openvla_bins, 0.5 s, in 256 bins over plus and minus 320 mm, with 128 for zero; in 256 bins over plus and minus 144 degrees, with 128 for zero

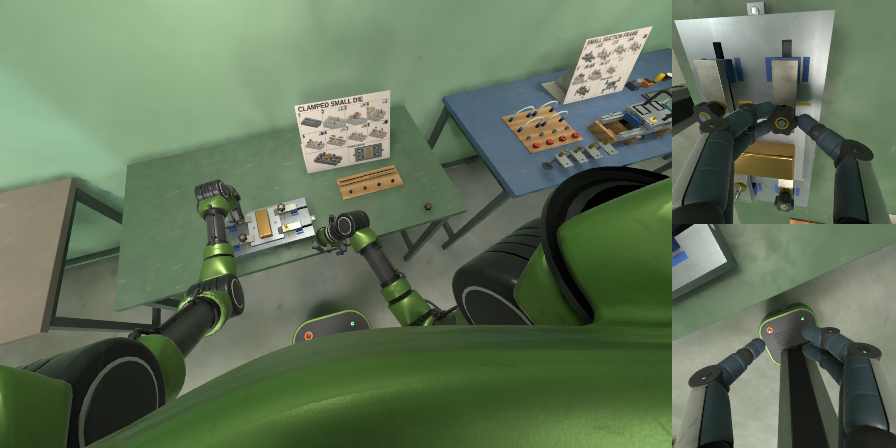R -22 96 892, 0 44 90, 100 0 0, 41, tips 0 -30 146, 12 28 146, -12 29 147. L -389 -30 971, 3 55 84, -18 -82 54, 26, tips 0 23 145, 12 -19 147, -12 -20 146. Base. Camera 957, 0 -43 -90

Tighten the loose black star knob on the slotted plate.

128 128 128 128 128 128 83 128 128 128 128 128 128 128 128 128 129 128 128 128 142 158 17 128 125 127 128 130 128 128 130 127 128 128 128
